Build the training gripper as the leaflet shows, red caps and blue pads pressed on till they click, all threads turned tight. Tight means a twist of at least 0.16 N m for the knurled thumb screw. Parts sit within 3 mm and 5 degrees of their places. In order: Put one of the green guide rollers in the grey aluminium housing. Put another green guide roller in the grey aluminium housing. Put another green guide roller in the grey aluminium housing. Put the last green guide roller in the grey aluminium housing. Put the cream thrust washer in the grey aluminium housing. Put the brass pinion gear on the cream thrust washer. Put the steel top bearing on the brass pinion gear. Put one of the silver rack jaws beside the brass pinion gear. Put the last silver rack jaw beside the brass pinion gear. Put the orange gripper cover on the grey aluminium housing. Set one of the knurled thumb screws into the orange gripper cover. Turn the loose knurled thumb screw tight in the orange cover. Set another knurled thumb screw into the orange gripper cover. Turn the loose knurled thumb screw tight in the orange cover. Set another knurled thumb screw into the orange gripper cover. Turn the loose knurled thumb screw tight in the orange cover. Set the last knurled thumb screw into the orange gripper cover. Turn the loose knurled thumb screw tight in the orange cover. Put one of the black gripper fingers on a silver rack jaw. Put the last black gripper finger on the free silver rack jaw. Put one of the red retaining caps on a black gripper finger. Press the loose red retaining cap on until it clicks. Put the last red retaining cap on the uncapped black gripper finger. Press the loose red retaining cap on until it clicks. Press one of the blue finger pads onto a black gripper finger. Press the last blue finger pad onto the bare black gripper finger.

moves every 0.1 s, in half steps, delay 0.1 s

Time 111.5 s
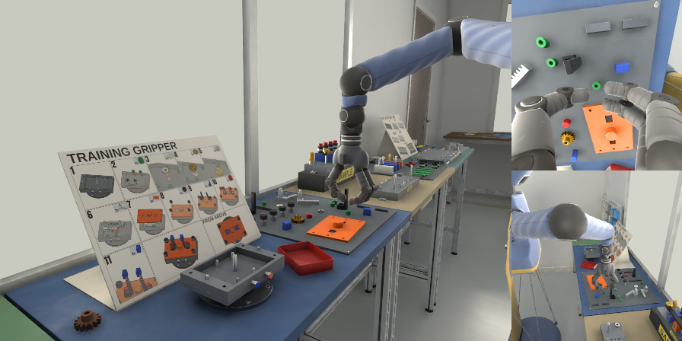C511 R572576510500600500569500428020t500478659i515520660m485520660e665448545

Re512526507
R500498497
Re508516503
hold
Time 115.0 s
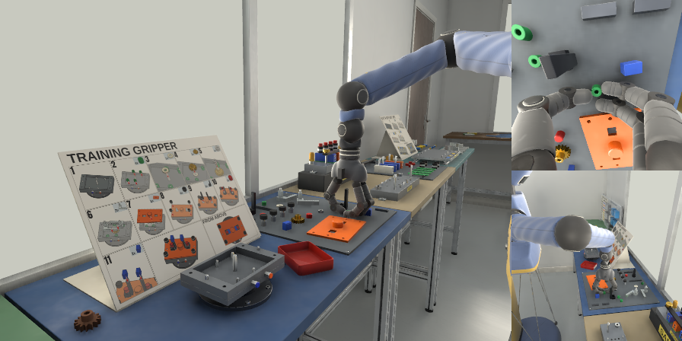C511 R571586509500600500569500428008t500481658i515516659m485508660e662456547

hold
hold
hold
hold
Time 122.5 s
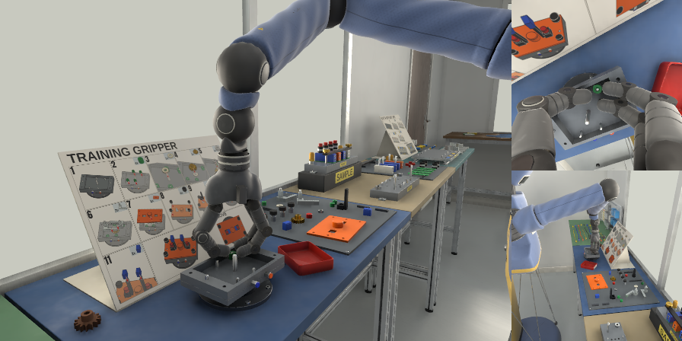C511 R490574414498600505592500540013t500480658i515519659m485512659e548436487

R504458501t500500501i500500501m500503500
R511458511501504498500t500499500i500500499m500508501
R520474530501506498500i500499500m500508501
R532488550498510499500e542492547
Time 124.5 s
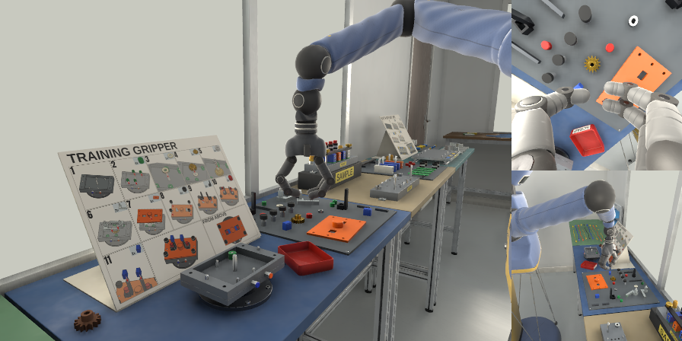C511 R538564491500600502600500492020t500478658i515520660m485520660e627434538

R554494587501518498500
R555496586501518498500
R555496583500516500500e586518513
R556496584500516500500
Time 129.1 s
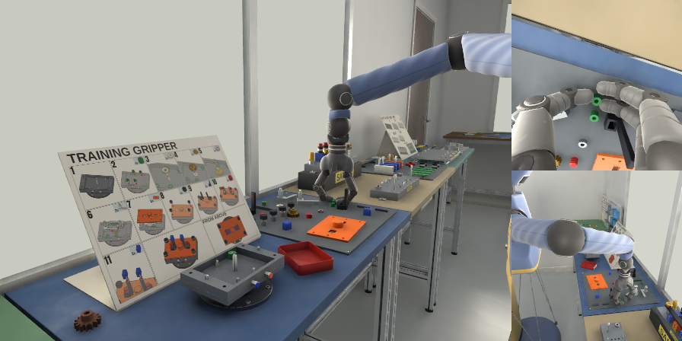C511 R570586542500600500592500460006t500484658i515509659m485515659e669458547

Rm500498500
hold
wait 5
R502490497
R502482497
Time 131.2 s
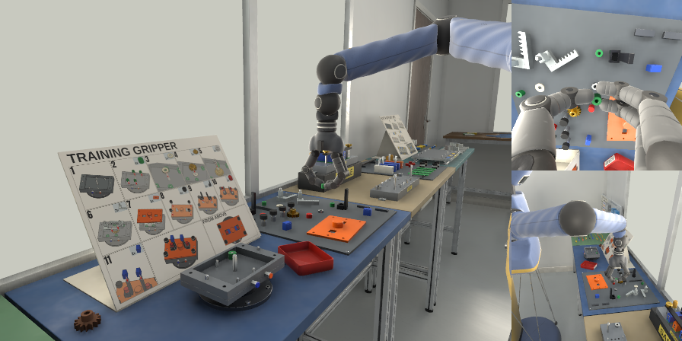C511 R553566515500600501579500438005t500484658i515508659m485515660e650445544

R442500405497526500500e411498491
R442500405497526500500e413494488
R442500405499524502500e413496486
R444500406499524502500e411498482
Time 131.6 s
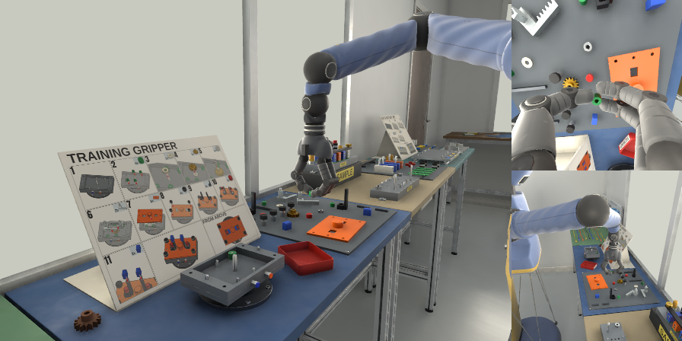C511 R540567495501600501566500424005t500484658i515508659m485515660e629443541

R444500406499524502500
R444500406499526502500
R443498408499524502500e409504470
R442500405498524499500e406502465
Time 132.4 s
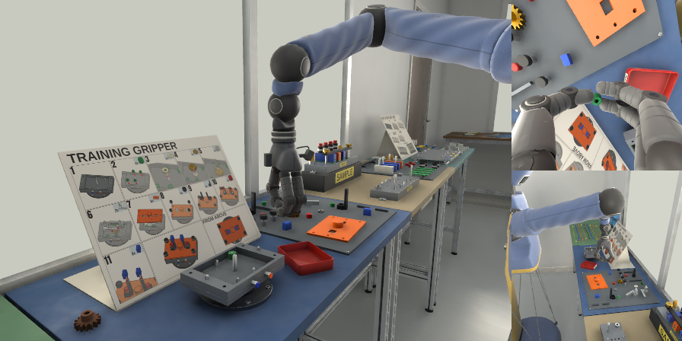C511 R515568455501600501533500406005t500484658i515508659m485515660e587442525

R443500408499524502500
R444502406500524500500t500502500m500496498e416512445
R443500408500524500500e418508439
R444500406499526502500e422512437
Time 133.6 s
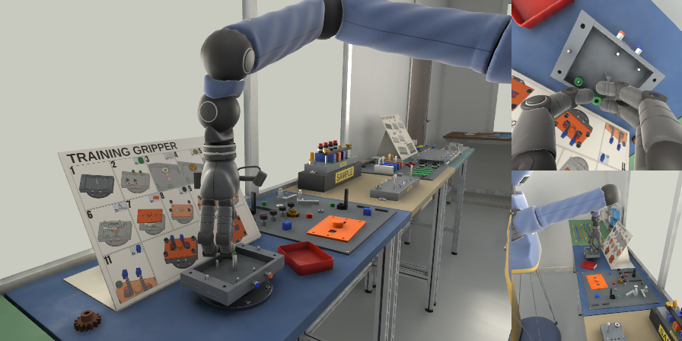C511 R484570407501600500487500401005t500484659i515508659m485515660e545444487

R500510497
R501504498
hold
hold
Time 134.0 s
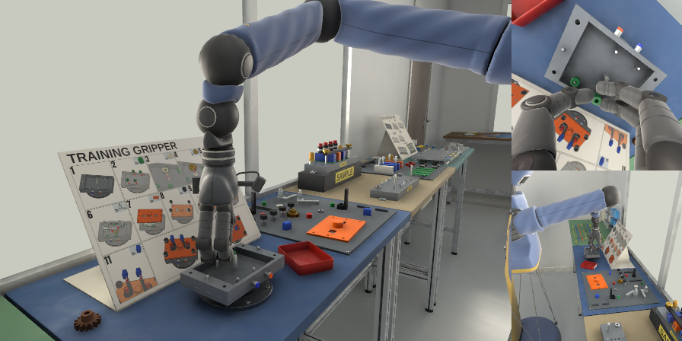C511 R484572407500600500487500401005t500484659i515508659m485515660e545445487

hold
R500500497
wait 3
R500502497498500499500
R500506497497500498500
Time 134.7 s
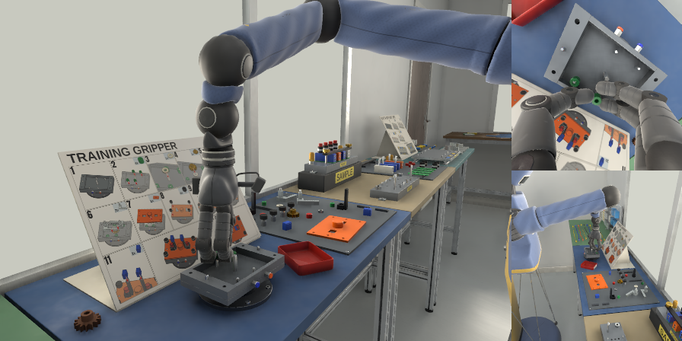C511 R484572407500600500487500401005t500484659i515508659m485515660e545446487

R500506497
R500506497
R500506497
R501506498
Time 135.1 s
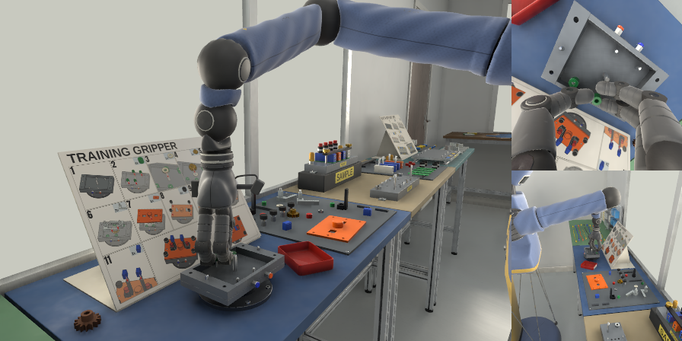C511 R484574407502600498487499401005t500484659i515508659m485515660e544448488

hold
hold
R500502497
hold
Rt500501500m500497499
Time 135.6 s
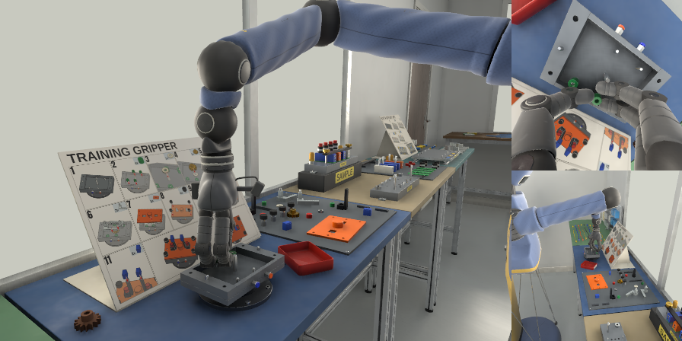C511 R484574407501600499487499401005t500484659i515508659m485515660e544448488

Rm500499500
Rt500499500i500501500m500501500
Rt500497500i500503500m500502500
Rt500496500i500504500m500503499
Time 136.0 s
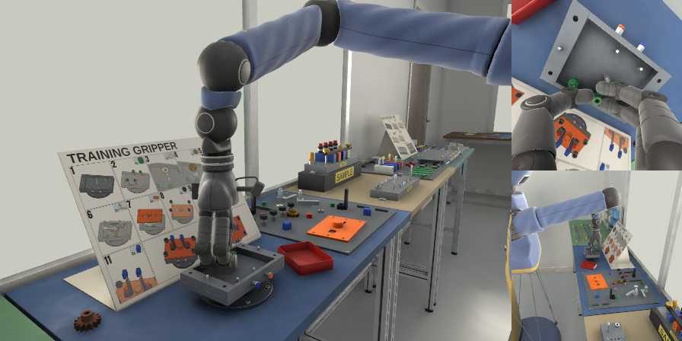C511 R484574407501600499487499401006t500484658i515509659m485517660e544448487

Rt500496501i500504500m500503500
Rt500496501
Rt500496502m500501500
R501498498t500495502m500498500
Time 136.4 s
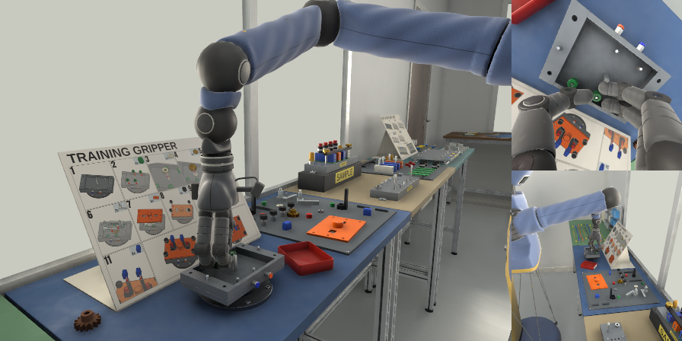C511 R484575406501600499487499401011t500482657i515512659m485519660e544448487

R501490498
R501478498t500496502
R501460498i500501500
R505446504500496500500t500498500i500507500m500503500
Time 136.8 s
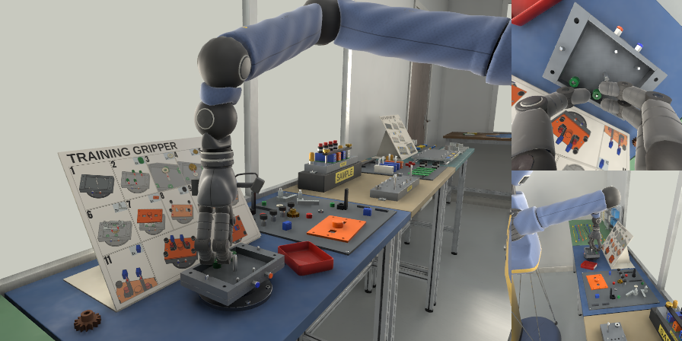C511 R484570407501600498487499401015t500478659i515513659m485517660e545445488

R515454517500486500500t500500499i500507501e525464517
R529470535500474500500i500506501e535468530
R544486557500462500500i500503501e547476547
R557498574500452500500e559482558
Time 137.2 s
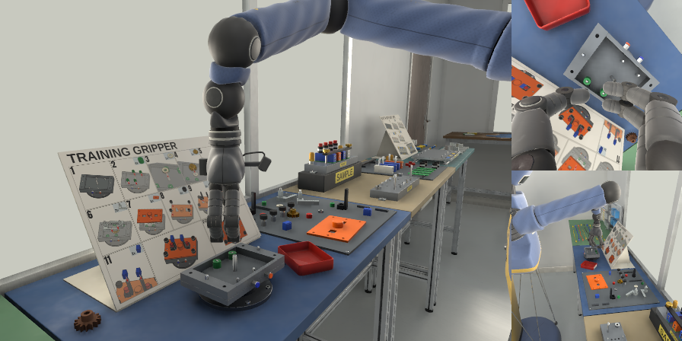C511 R490563414501600499505498400020t500478658i515519660m485520660e553438494

R564500585501444498500i500501500
R565500583501444498500
R566500584501444498500
R565500586502442501500e577482557
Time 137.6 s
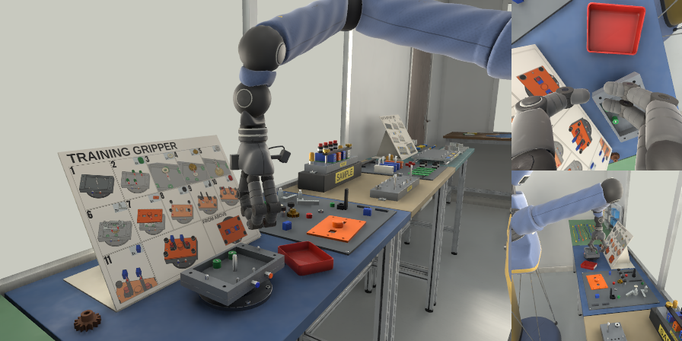C511 R504564433502600499546499411020t500478658i515520660m485520660e569434508

R565500586502442501500e579480551
R564500585501444498500e581488552
R565498586501444498500e586492552
R564500587501442498500e589494551
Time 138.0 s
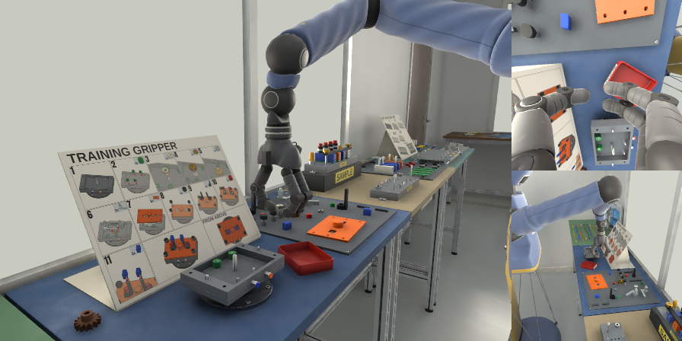C511 R518564453501600500579499439020t500478658i515520660m485520660e588430520

R562500586503442500500e590494547
R561500585503444500500e590498544
R558498588501444498500e594500542
R557498590501442498500e595502538
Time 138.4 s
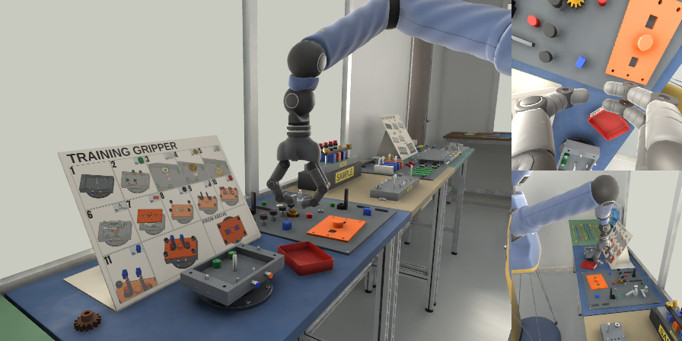C511 R531565472501600500597499477020t500478658i515520660m485520660e608429530

R556500591500442500500e599508536
R553500592502444501500e604536545
R552500593503444500500e599544541
R552500596503442500500e596528529
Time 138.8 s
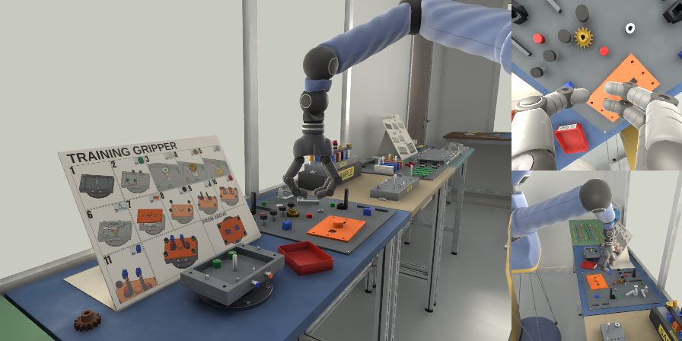C511 R543565493500600500598500520020t500478658i515520660m485520660e630434538

R548498595503442500500e589514519
R549498594501442498500e585514515
R548498595501442498500e591534520
R548500595503444500500e590550521
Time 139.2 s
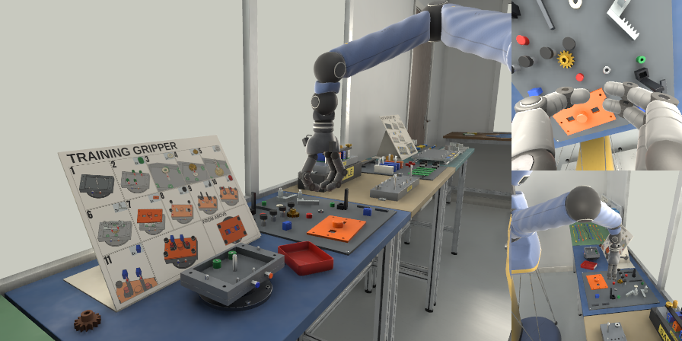C511 R553565514500600500580500560020t500478658i515520660m485521660e650438542

R549504591503448500500e576540513
R541506577501452498500e556522506
R528518555503464500500e535520504
R517534533503478500500e514522505
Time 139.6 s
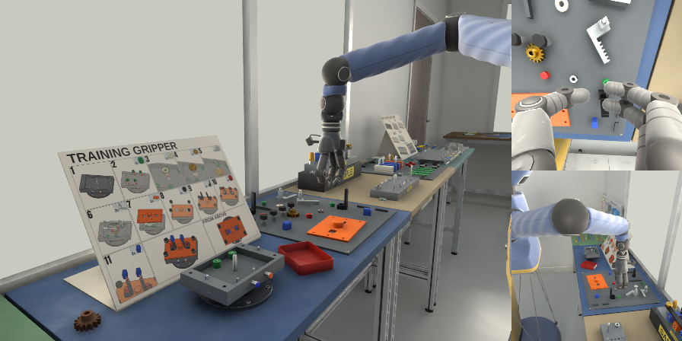C511 R562568531500600500555500583020t500478658i515520660m485521660e663445544

R507548513e500534510
R502552504e499554514
R501540498e499546512
R502524497e502528507
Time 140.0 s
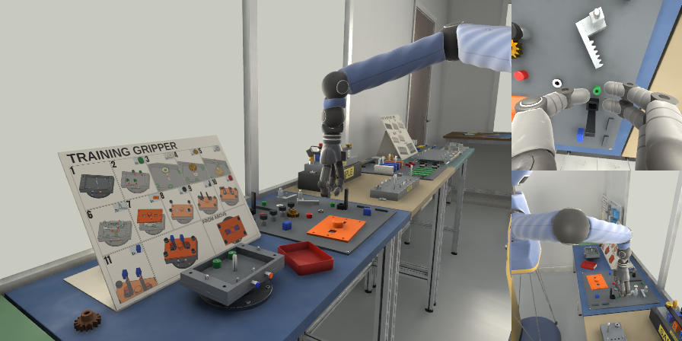C511 R563579534501600500552500585020t500478658i515520660m485521660e663453546

R501508496
hold
R498498496
hold
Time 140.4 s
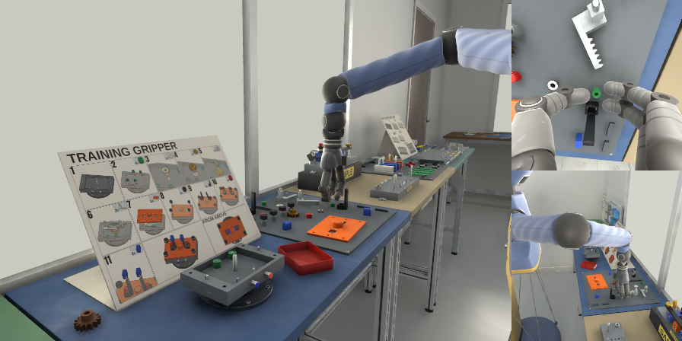C511 R563581533500600500552500585020t500478658i515520660m485521660e663454546

hold
hold
hold
R501502498500498500500
R500510500
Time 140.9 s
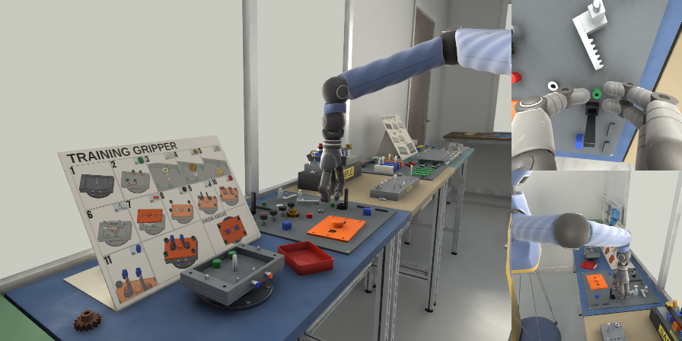C511 R563581533500600500551500586020t500478658i515520660m485521660e663454546

R500516500
R501518498
R502514497
R500508497
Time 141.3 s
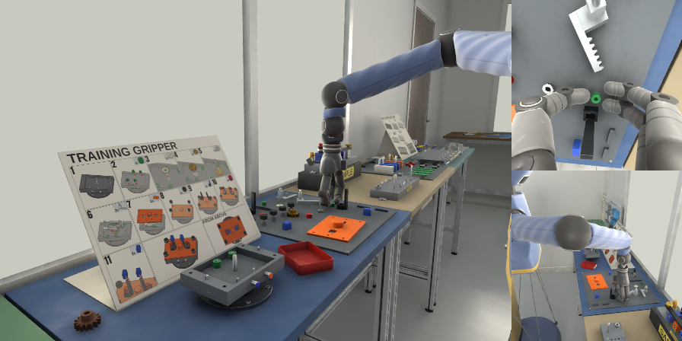C511 R564585534500600500551500586020t500478658i515520660m485521660e662456547

hold
R500498497
Rt500504500i500496500m500496500
Rt500505500i500495500m500495500
hold
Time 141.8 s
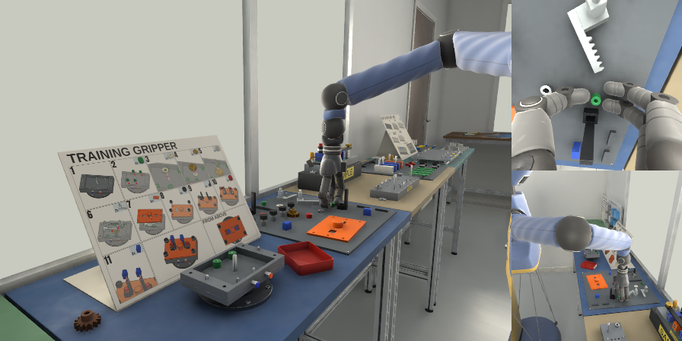C511 R563586534500600500551500586017t500480658i515519660m485519660e662457547

Rt500504500i500495500m500495500
Ri500495500m500496500
Rt500498500m500501500
Ri500495500m500501500
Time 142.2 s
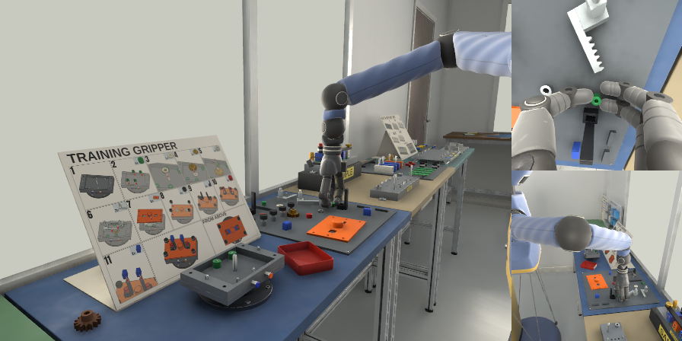C511 R563586534500600500551500586008t500483659i515513660m485515660e662456547

Ri500495500
Ri500495500
Rt500503500i500500499m500499500
Rt500504499i500501499m500498499
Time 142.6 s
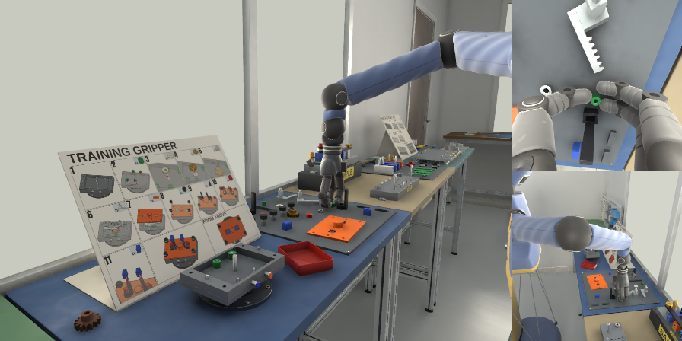C511 R563586534500600500551500586008t500481658i515507660m485516660e662457547

hold
Rm500497499
hold
hold
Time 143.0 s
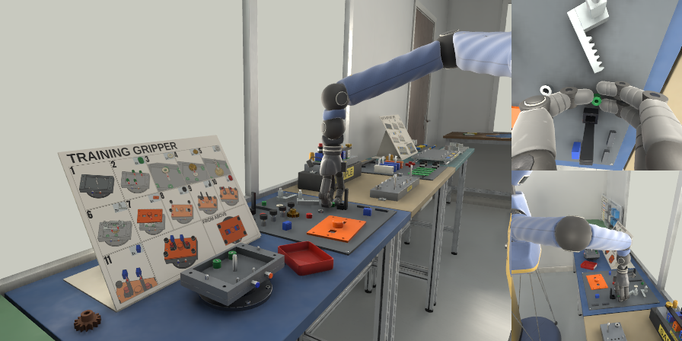C511 R563586534500600500551500586006t500484658i515509659m485515659e662457547

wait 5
R500490497
R500482497
R500472497
R501466496
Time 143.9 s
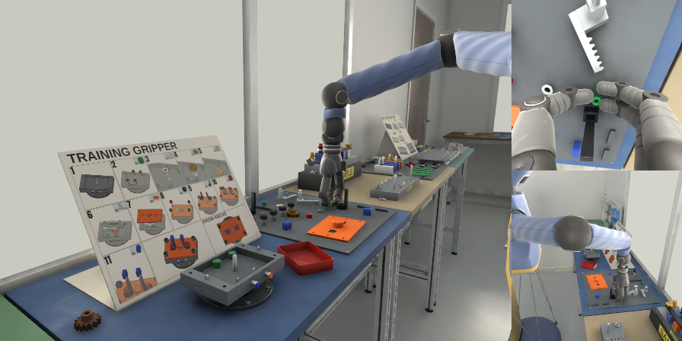C511 R563584534500600500551500586006t500484658i515509659m485515660e663455547

R498466486
R489470471500498500500
R476478449500494500500e465480496
R465484427498492499500
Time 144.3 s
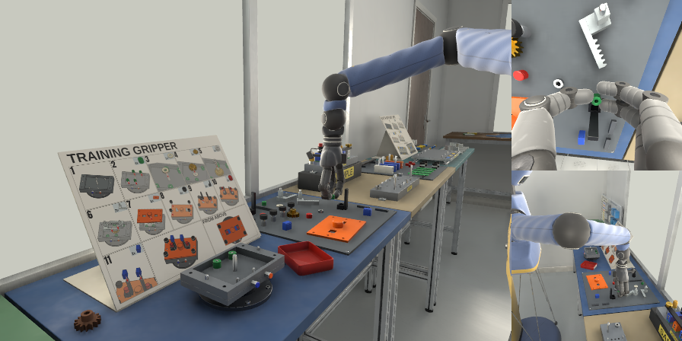C511 R562577530499600500550500586006t500484658i515509659m485515660e660452546

R457488411498492499500
R455490405500492500500
R456490400500492500500e423484491
R456490400500492500500e420482489
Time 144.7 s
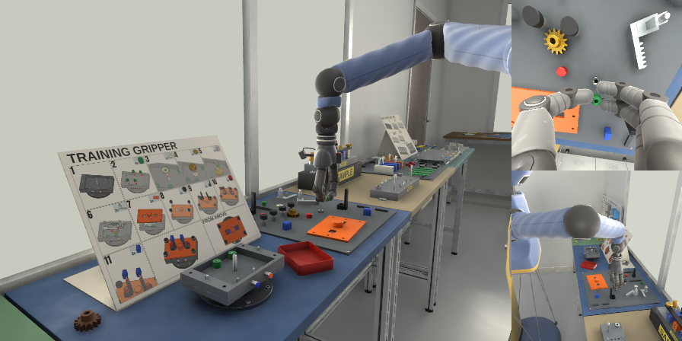C511 R552575511500600501545500589006t500484658i515509659m485515660e644448545

R455490402500492500500e417486486
R455490402497492500500e417492484
R453490401497492500500e416490481
R455488402499490502500e416488475
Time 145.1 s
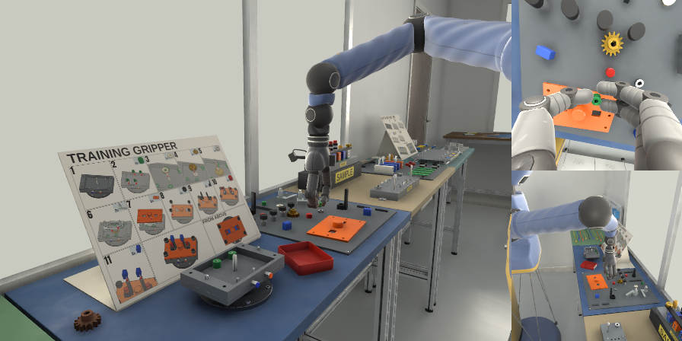C511 R543574490500600500540499592006t500484658i515509659m485515660e624444540

R456488400500490500500
R456490400500492500500
R453490400497492500500
R456490403497492500500e417490461
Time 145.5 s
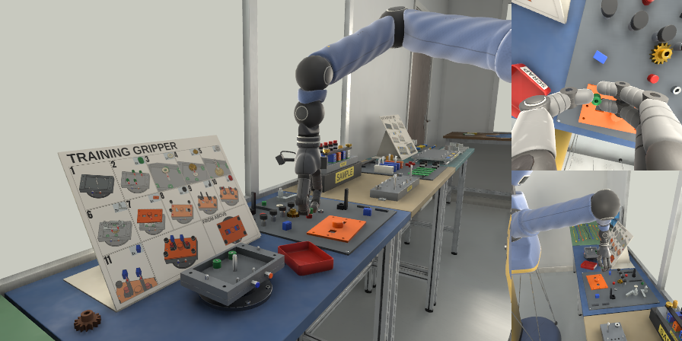C511 R532572469500600501533499594006t500484658i515509659m485515660e603441533

R456490403500492500500
R453488400500490500500
R453490400499490502500
R455490405499492502500
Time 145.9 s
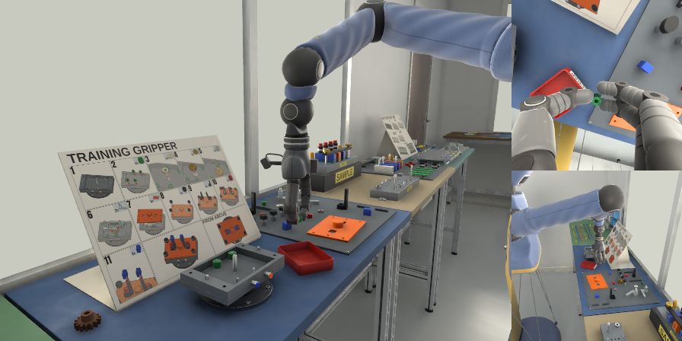C511 R522570448501600501527499596006t500484658i515509659m485515660e583439521

R455490402499492502500e421496442
R455490402499492502500e424494438
R456490400500492500500e425498437
R456490400498492499500e427502434
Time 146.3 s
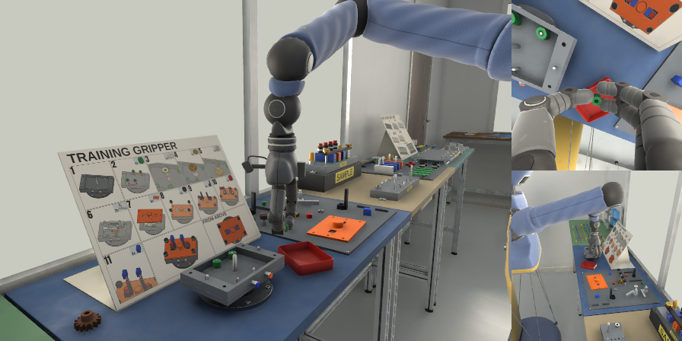C511 R512568428500600501521499598006t500484658i515509659m485515660e565437506

R455490402499490502500e433502433
R458490407499490502500e439502432
R464492416500492500500
R468494430
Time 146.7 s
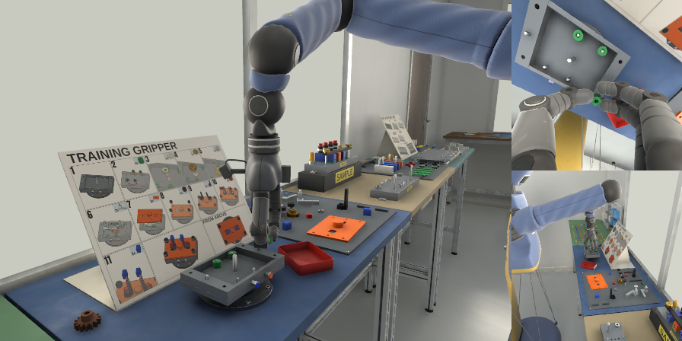C511 R503567407501600500514499599006t500484658i515509659m485515660e551437491

R478506450499496502500
R488518470
R494520488
R498518496
